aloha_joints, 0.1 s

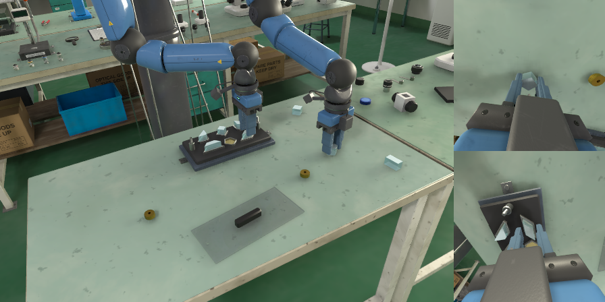R joints -44 1 90 0 -90 -35, 339 34 64, 0 0 -100, 98 -20 0, 30. L joints -4 19 58 0 -77 2, 535 186 23, 0 0 -100, -4 -100 0, 31. Torso joints 819. Base. Camera 1024 -517 596, -68 46 -57, 60 79 -7
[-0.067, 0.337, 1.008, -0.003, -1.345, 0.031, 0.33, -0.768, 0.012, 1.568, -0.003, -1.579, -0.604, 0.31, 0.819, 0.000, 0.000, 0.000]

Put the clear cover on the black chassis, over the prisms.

[-0.067, 0.339, 1.006, -0.003, -1.346, 0.032, 0.00, -0.720, 0.012, 1.648, -0.002, -1.659, -0.656, 0.32, 0.819, 0.000, 0.000, 0.000]
